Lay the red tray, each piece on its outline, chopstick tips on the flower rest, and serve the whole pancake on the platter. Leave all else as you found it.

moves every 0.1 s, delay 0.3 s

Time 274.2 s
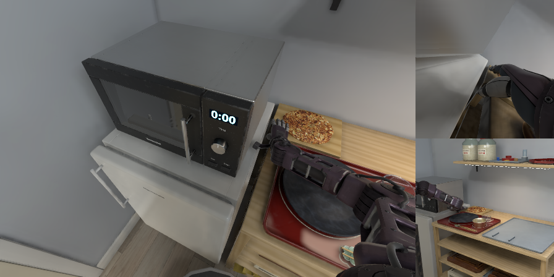C548 R568642380500586550536453580062t518539602i520610593m503618596r486617586l467604571e592591284 E490548

R500487499504500498500t500492502
R500487499504500498500t499493501
R500487499504500498500t499494501
Rt502499501
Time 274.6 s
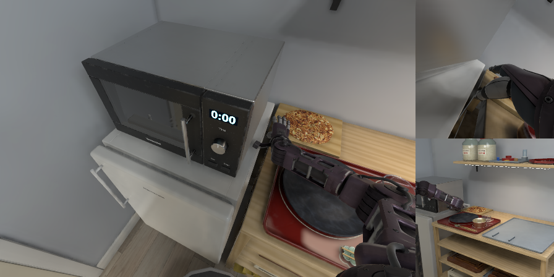C548 R568638380502584555535448578073t518528605i520609593m503618596r486617586l467604571e593591283 E490548

R499497500t507507499
Rt508511498
Rt502510498
Rt504506499
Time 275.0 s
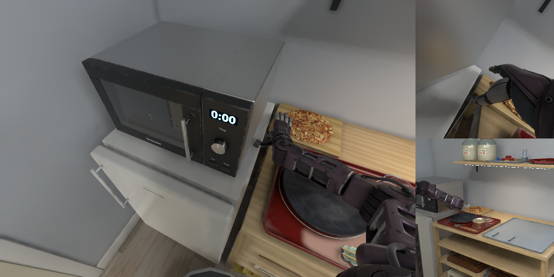C548 R568634380504581558534444576079t518522607i520609593m503618596r486617586l467604571e594590283 E490548

Rt505497501
Rt505492501
Rt501493502
R497496497499500501500t493503500i500500499e503494501
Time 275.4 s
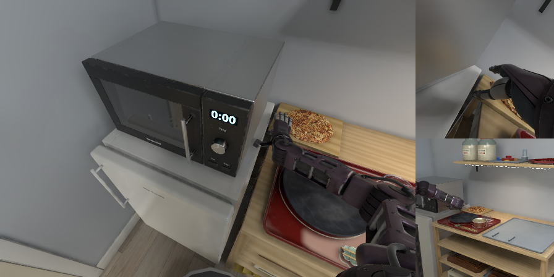C548 R568634380504581558534444576071t524530606i520609593m503618596r486617586l467604571e594590283 E490548

R494490492497500502500t494509499
R493489490496500502500t497512497
R496493493497500501500t500510497
R498498498t501505498
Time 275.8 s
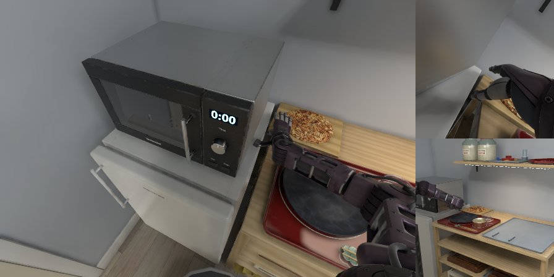C548 R568633379503582557535445576074t524526607i520608594m503618596r486617586l467604571e595590283 E490548

Rt500501500
Rt500497501
Rt498486501i499482508m500475510r502478513l504489510
Rt490464500i498476510m500470509r503468516l509480517
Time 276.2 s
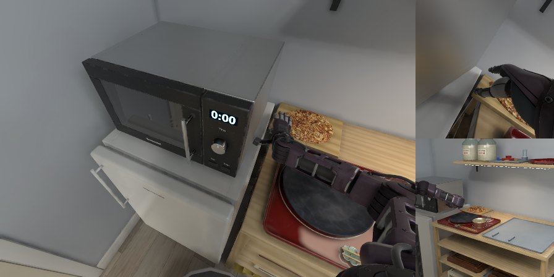C548 R566631377502584554535449578063t523537604i520607595m503618596r486617586l467604571e596587283 E490548

Rt493461500i498487507m500477507r503482511l508486512
Rt493468498i499498501m500491501r502492504
Rt497480497r501498501
hold
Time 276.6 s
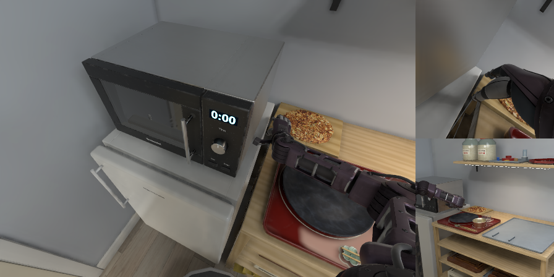C548 R566631377502584554535449578061t518517607i518587605m503593605r488594600l473592583e596587283 E490548

hold
hold
hold
Ri501508496m500510498r499507498l498505497
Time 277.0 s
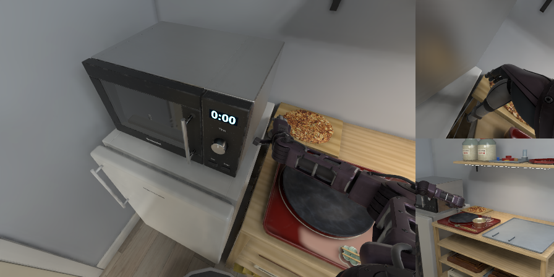C548 R566631377502584554535449578081t513490604i518589604m503590605r489590602l477586587e596587283 E490548

Ri501510495m500513497r498515494l497505497
Ri501510495m500513497r498515493l497505497
Ri501508496m500509497r499511495l497505497
Rl498505496
Rr500502499l498505496
